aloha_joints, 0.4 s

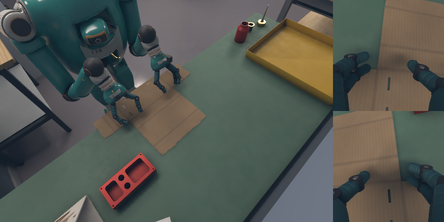R joints 28 3 -16 127 -5 -104 118, 466 -110 38, 62 7 -78, -5 -99 -13, 61, tips 0 -40 146, 12 39 146, -12 39 147. L joints 26 -8 -11 127 -13 -104 106, 465 109 40, 62 -7 -78, 4 -99 11, 62, tips 0 40 145, 12 -39 146, -12 -38 147. Torso joints 473. Base. Camera 888 -248 716, -42 32 -85, 67 74 -6
[0.452, -0.141, -0.195, 2.220, -0.227, -1.811, 1.845, 0.49, 0.000, 0.040, 0.145, 0.012, -0.039, 0.146, -0.012, -0.038, 0.147, 0.487, 0.046, -0.284, 2.223, -0.083, -1.824, 2.065, 0.49, 0.000, -0.040, 0.146, 0.012, 0.039, 0.146, -0.012, 0.039, 0.147, 0.473, 0.000, 0.000, 0.000]

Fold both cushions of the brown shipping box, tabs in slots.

[0.156, -0.004, -0.340, 2.353, -0.358, -1.334, 1.991, 0.49, 0.000, 0.040, 0.146, 0.012, -0.039, 0.147, -0.012, -0.039, 0.146, 0.212, 0.183, -0.418, 2.354, -0.329, -1.376, 2.228, 0.49, 0.000, -0.040, 0.146, 0.012, 0.039, 0.146, -0.012, 0.039, 0.147, 0.473, 0.000, 0.000, 0.000]
